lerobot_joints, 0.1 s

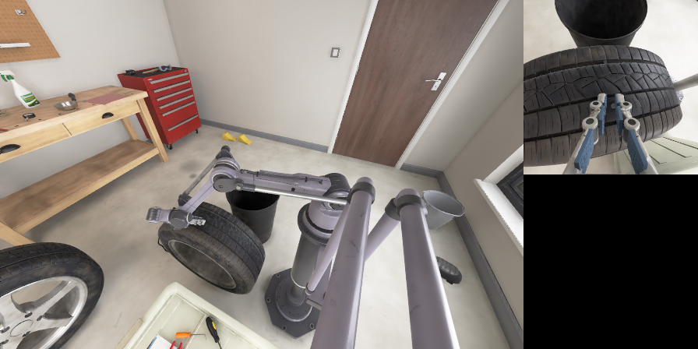R joints -21 82 138 -31 111 -65, 523 80 680, -16 -58 -80, -98 18 6, 13. Camera 37 403 1396, 33 -69 -64, -90 -43 0
{"j1.pos": -21.2, "j2.pos": 81.7, "j3.pos": 138.3, "j4.pos": -31.1, "j5.pos": 110.8, "j6.pos": -65.4, "grip.pos": 12}

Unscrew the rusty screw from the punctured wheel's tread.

{"j1.pos": -18.9, "j2.pos": 81.5, "j3.pos": 136.3, "j4.pos": -25.8, "j5.pos": 112.0, "j6.pos": -59.2, "grip.pos": 12}
